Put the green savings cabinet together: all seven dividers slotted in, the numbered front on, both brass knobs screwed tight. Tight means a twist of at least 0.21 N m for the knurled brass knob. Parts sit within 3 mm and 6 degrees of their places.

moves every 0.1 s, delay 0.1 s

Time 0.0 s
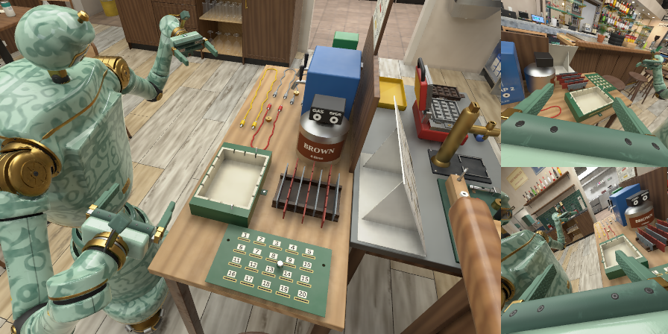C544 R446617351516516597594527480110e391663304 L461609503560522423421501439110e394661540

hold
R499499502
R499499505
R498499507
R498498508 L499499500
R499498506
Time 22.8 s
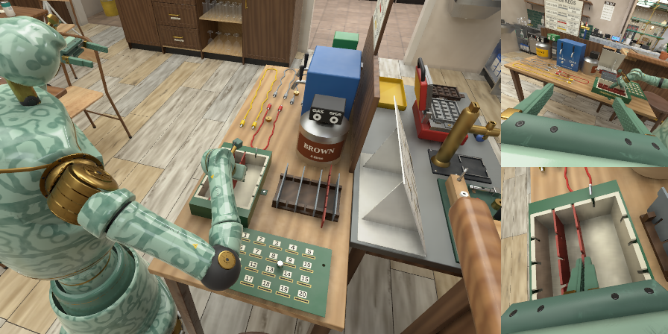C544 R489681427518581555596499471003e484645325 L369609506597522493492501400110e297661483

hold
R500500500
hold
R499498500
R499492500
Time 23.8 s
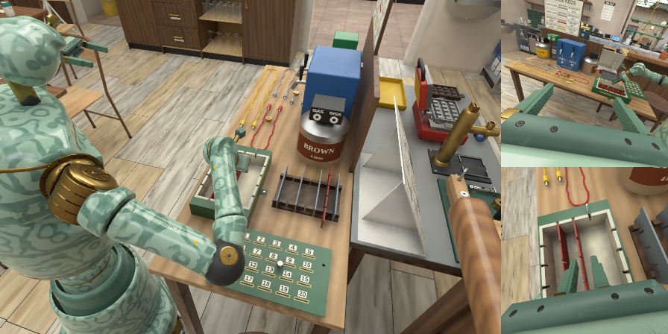C544 R493669426518581555596499471024e486640325 L369609507597522493492501400110e297661483

R547494489
R549497488
R549498488500500500500
R549498488
R548498488
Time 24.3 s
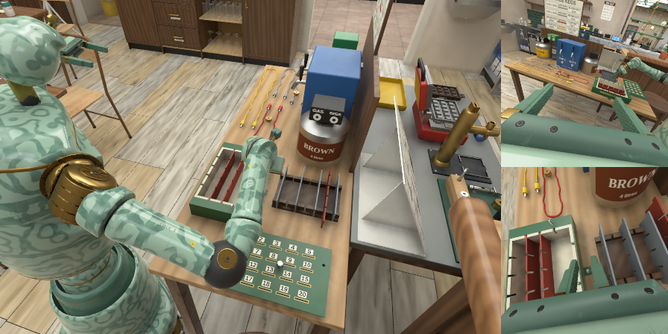C544 R519666420517582555596499471024e487634322 L369609506597522493492501400110e297661483

R549498488
R548498488
R549498488
R549498488
R548499489
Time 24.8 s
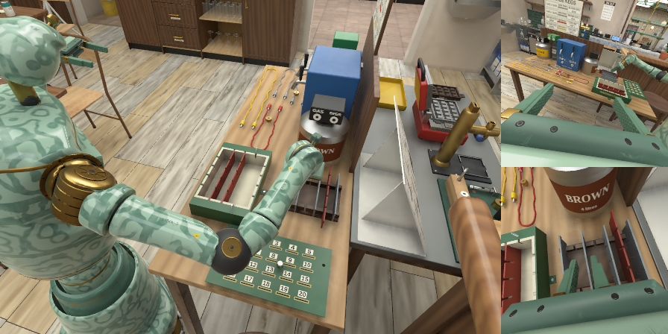C544 R546666413517582555596500471024e490632328 L369609506597522493492501400110e297661483

R545503490
R540508491
R524513494
R509514498
R502509499499501500500
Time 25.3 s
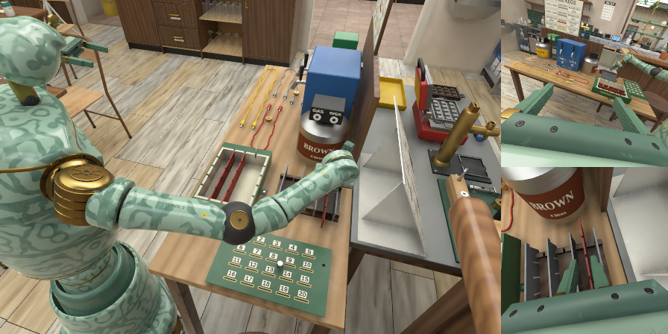C544 R565670408517582554596499471024e493628342 L369609507597522493492501400110e297661483

R500503500
hold
hold
hold
R500504500
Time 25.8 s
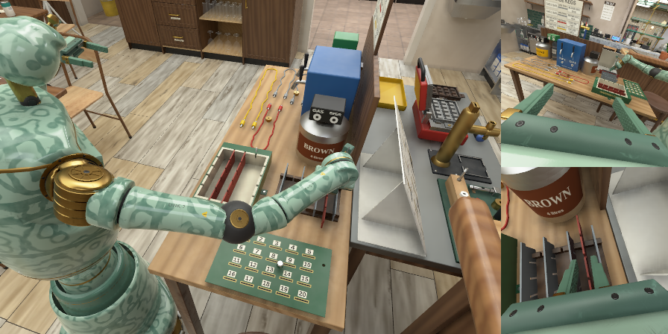C544 R566671408517583554596499471024e493629343 L369609506597522493492501400110e297661483

R500510500
R500514501500500499500
R500516500
R500515500
R500512500
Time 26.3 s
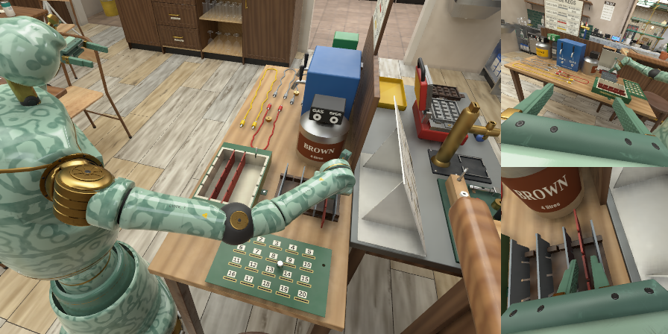C544 R566678408518583554596499471024e492631344 L369609506597522493492501400110e297661483

hold
R499501500
hold
hold
R500500499500500500476
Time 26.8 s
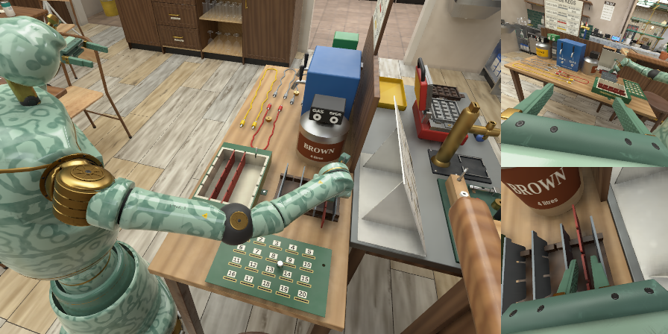C544 R566680408518583554596499471024e492633345 L369609506597522493492501400110e297661483

hold
hold
hold
R500498500
R500492500
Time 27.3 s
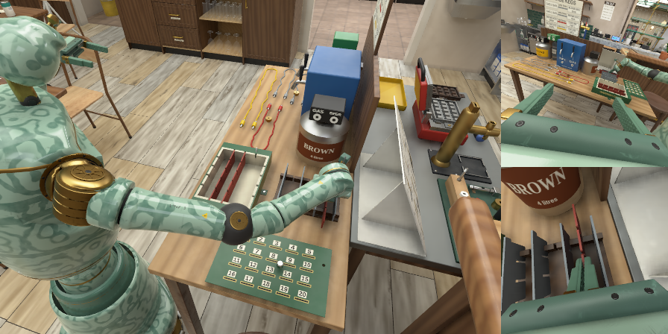C544 R566681408518583554596499471003e492633345 L369609506597522493492501400110e297661483

R499483500
R499470499
R498460500
R489460502
R478464504
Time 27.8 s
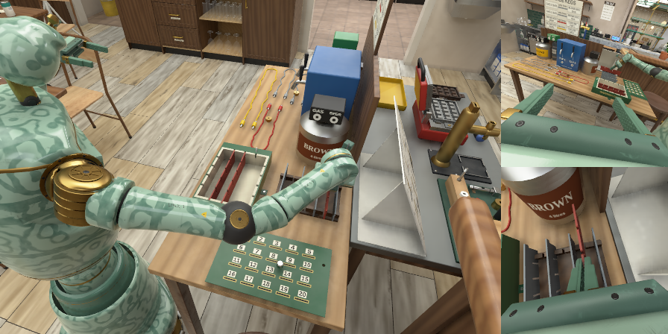C544 R565666408518582554595498470003e493628342 L369609506597522493492501400110e297661483

R466478506e496503476
R456491509
R452499511
R450500511
R450500511
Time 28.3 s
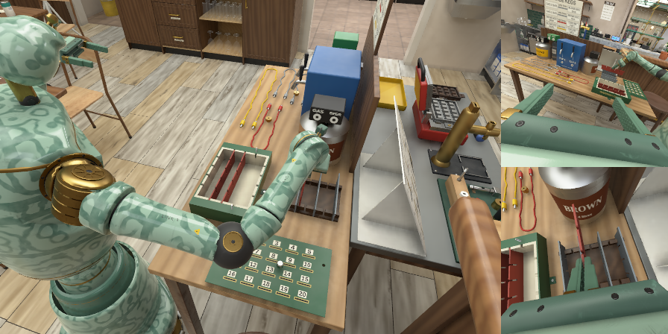C544 R544658413519582554595498470003e491629329 L369609506597522492492501400110e297661483

R450500511
R450501511
R450501511500499501500
R451500511
R452502511
